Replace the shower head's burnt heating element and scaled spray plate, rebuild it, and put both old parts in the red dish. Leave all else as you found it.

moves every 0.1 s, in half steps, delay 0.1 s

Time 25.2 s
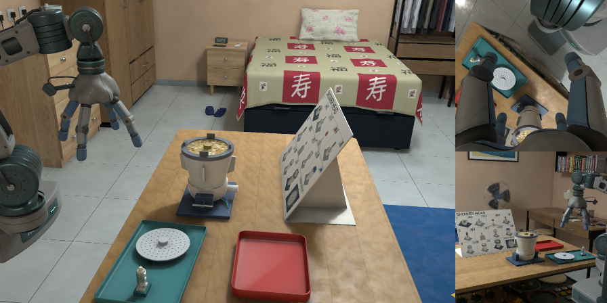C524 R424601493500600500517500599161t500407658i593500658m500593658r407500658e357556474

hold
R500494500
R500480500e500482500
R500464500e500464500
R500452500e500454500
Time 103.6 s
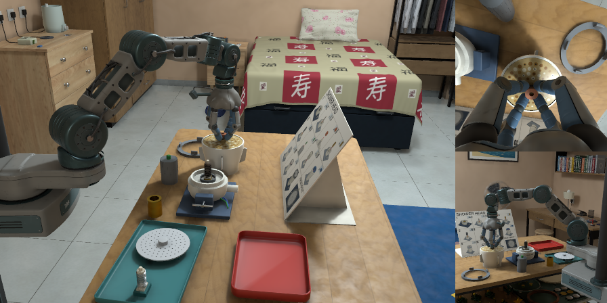C524 R496637587498600500561502579019t500481658i520500657m500519657r482500658e444559540

R500510500
R500508498
R500506498
R500504500
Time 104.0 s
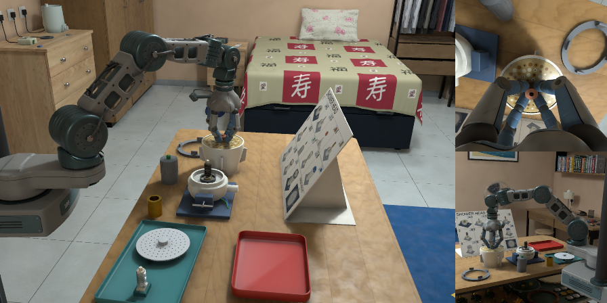C524 R496638586498600500561501579019t500481658i520500657m500519657r482500658e445559540

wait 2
R500502500
hold
Rt500503498i495500498m501495498r505500498
R500500500t500501499i498500499m500498499r502500499
Rt500499500i501500500m500501500r499500500
R500498500t500497500i503500500m500503500r497500500
R500496500t500495500i505500500m500505500r495500500
R500488500t500490500i509500500m500510500r490500500
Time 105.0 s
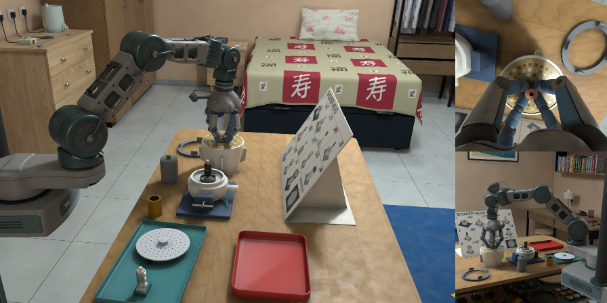C524 R496638586498600500561502579024t500479658i522500658m500522658r479500658e445559540

R500476498500502500500t500493500i506500500m500506500r492500500
R499458494500504500500r495500500
R498446484500508500500
R491452457500520500500
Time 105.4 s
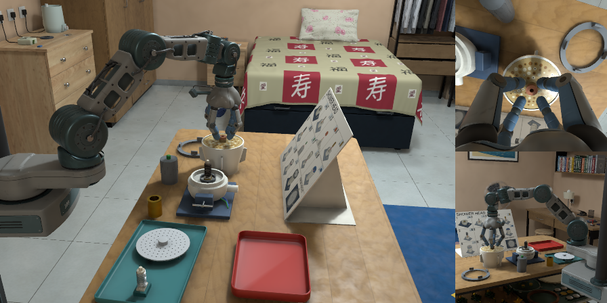C524 R496632586498600500563501578038t500471658i528500658m500528658r471500658e443557538

R485466430500534500500e477466438
R481480406500542500500
R481486396498546500500
R478490394498548500500
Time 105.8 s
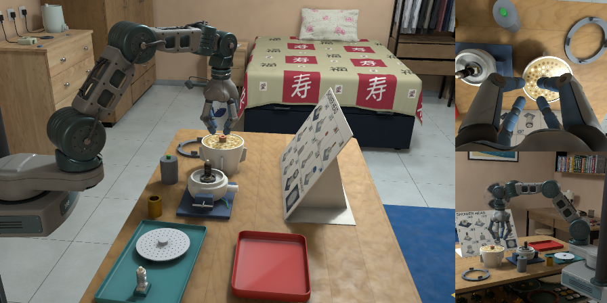C524 R493625570499600500580501560038t500471658i529500658m500528658r471500658e437549523

R478490394500548500500
R478492392500546500500
R478498394498546500500
R482510408498546500500
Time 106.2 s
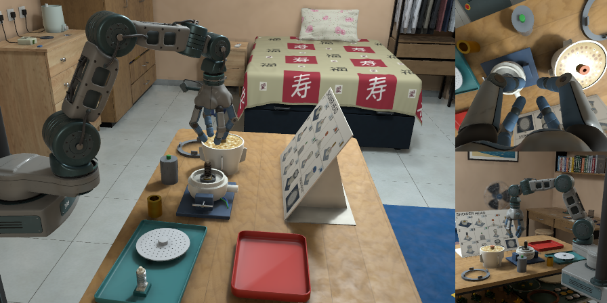C524 R489624547500600500596500528038t500471658i529500658m500528658r471500658e428542508

R486524425500546500500
R493548454500542500500
R495566481500536500500
R499562496498522500500
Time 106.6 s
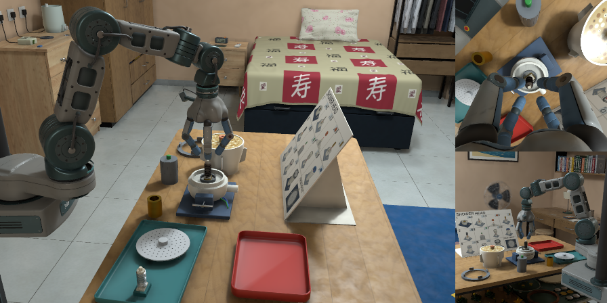C524 R486631534500600500600500496038t500471658i529500658m500528658r471500658e426541503

R500544498500510500500
R500526498
R500514500
R500506502
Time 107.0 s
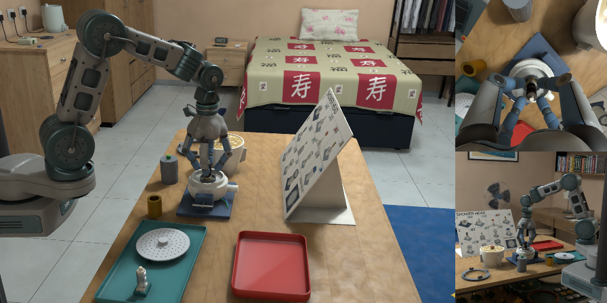C524 R486640534500600500599500489038t500471658i529500658m500528658r471500658e429542504

hold
hold
hold
Rt500505500i495500500m500495500r506500500
hold
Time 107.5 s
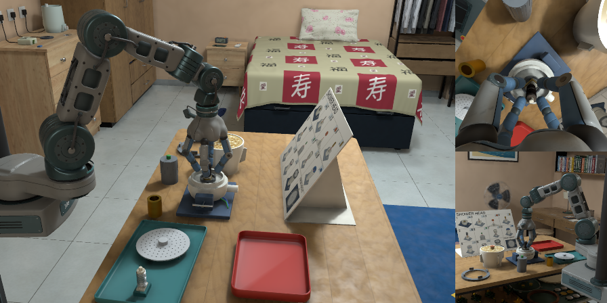C524 R486640534500600500599500489038t500471658i528500658m500528658r471500658e429542504

Rt500505500i495500500m500495500r506500500
Rt500505500i495500500m500495500r506500500
Rt500505500i495500500m500495500r506500500
Rt500505500i495500500m500495500r506500500
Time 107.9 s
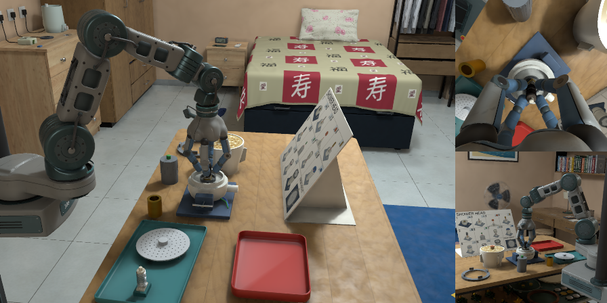C524 R486640534500600500599500489025t500478658i522500658m500522658r479500658e429542504

Rt500505500i495500500m500495500r506500500
Rt500505500i495500500m500495500r502500499
Rt500502499i498500499m500498499r504500498
Rt500510494i485500491m500484491r518500490
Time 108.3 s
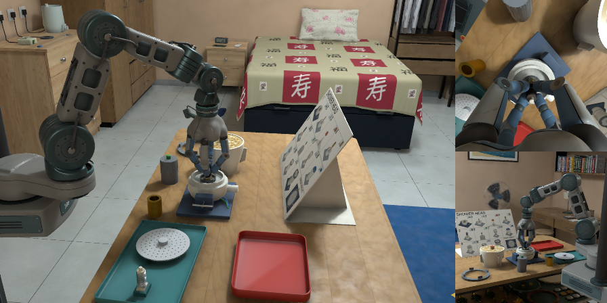C524 R486640534500600500599500489017t500482658i518500658m500519659r482500659e429542504

Rt500517489i474500483m500473483r529500482
Rt500518490i474500484m500473483r529500482
R500498500t500517491r528500483
Rt500516491
R500496500
R500492500
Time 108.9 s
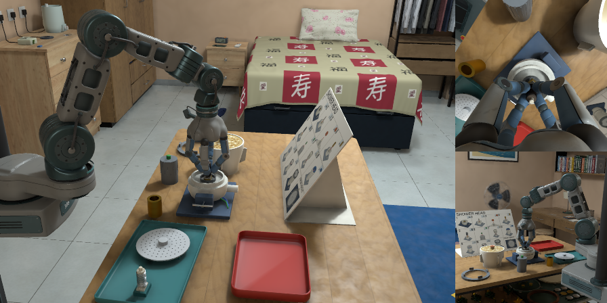C524 R486640534500600500599500489014t500484657i517500657m500517657r484500657e429542504

R500486500t500517490i473500483m500472482r529500481
R500482500t500520488i470500480m500469479r533500478
R500478500t500516491i475500485m500474484r528500483
R500470500
